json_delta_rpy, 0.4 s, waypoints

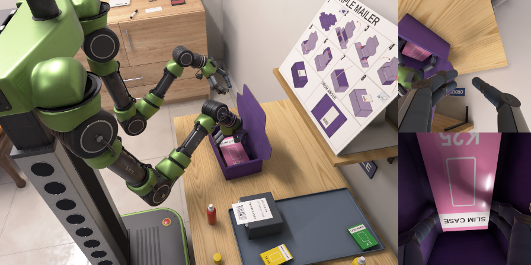R 502 92 29, -3 14 -99, -99 -12 1, 87, tips 0 -53 145, 12 52 146, -12 51 146. L 538 291 172, 55 -46 -70, 64 77 0, 26, tips 0 22 145, 12 -21 147, -12 -21 146. Base. Camera 290 -781 945, 7 73 -68, 98 -17 -8

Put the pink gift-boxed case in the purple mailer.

{"right": {"position": {"x": -0.2, "y": -0.1, "z": -0.5}, "rotation": {"roll": 0.0, "pitch": 0.1, "yaw": 0.0}, "grip": 0.79, "thumb": {"thumb_x": 0.0, "thumb_y": -4.4, "thumb_z": 0.1}, "index": {"index_x": 0.0, "index_y": 7.1, "index_z": -0.3}, "middle": {"middle_x": 0.0, "middle_y": 7.2, "middle_z": -0.3}}, "left": {"position": {"x": 0.2, "y": 0.0, "z": -0.2}, "thumb": {"thumb_x": 0.0, "thumb_y": -0.6, "thumb_z": -0.1}, "index": {"index_x": 0.0, "index_y": 0.3, "index_z": -0.1}, "middle": {"middle_x": 0.0, "middle_y": 0.8, "middle_z": -0.1}}, "base": {"forward": -0.1, "left": 0.0, "turn_left": 0.0}}
